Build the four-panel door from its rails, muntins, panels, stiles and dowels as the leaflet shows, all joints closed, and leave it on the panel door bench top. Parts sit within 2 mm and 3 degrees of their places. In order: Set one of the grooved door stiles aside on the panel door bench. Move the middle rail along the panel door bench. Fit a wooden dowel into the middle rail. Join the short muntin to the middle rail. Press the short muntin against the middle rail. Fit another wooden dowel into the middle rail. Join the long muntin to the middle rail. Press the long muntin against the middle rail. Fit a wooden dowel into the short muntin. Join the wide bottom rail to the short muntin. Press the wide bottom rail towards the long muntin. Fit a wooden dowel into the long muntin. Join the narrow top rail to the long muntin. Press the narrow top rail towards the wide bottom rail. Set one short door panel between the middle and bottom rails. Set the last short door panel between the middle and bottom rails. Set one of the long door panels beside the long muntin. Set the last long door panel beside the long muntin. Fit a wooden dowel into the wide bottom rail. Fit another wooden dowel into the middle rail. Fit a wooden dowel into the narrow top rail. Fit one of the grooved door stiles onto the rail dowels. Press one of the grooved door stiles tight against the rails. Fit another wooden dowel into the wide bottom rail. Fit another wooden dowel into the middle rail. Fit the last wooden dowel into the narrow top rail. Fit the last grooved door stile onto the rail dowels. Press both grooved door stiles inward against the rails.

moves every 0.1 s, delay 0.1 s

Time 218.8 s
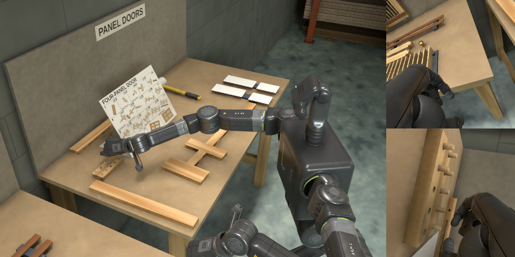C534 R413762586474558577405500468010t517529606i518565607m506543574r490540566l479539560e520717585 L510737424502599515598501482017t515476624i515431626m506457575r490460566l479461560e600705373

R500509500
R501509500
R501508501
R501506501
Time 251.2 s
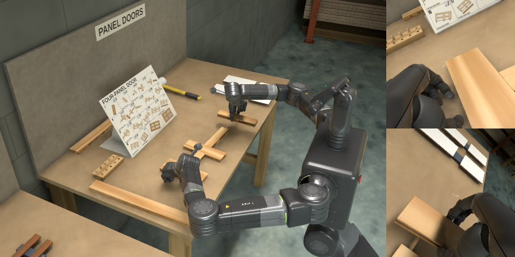C534 R554755649500600500544500590037t515521624i523573625m506573625r490542556l478542551e622711633 L487770550516595527586500448017t515476624i515431625m506457575r490460566l479461560e513716446

R499513497e494500498
R500510498e497500499
R501504499e500499500
hold
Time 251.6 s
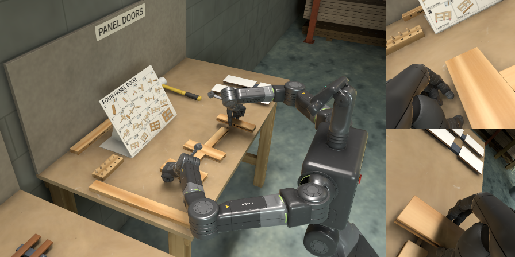C534 R553761648501600500550500587037t515521624i523573625m506573625r490542556l478542551e619710632 L487770550516595526586500448017t515476624i515431625m506457575r490460566l479461560e513716446

R501498499
hold
R500499500
R497500506e496496499
R494501513500501500500e493492498 L502499500
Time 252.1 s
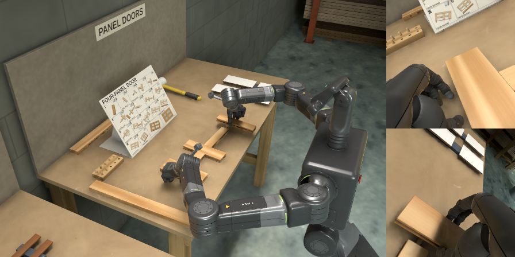C534 R554761648500600500549500587037t515521624i523573625m506573625r490542556l478542551e619710632 L487770550516595526586500448017t515476624i515431625m506457575r490460566l479461560e513716446

R490502521e491494497 L502498501
R489503525500501501500e488499496 L502498502
R490507522e488503496
R493510515e490504496
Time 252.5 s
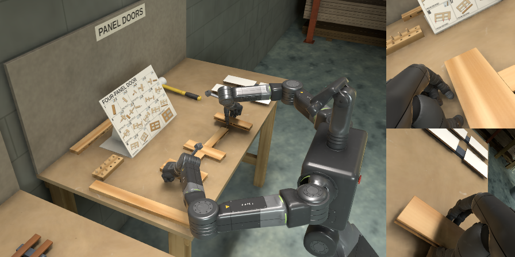C534 R549763657500600499551501586037t515521624i523573625m506573625r490542556l478542551e615709630 L487770551516595526586500448017t515476624i515431625m506457575r490460566l479461560e513716447

R496514506
R498513500
R500511497
R500507498
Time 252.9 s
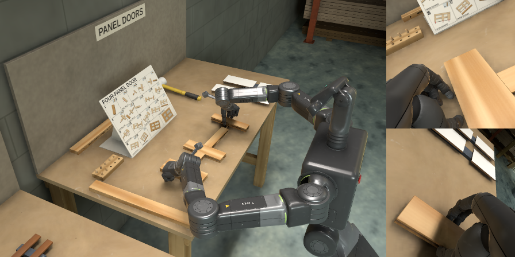C534 R547769660500600500551500586037t515521624i523573625m506573625r490542556l478542551e613711629 L487770551516595526586500448017t515476624i515431625m506457575r490460566l479461560e513716447

hold
hold
R500499497
R499499495
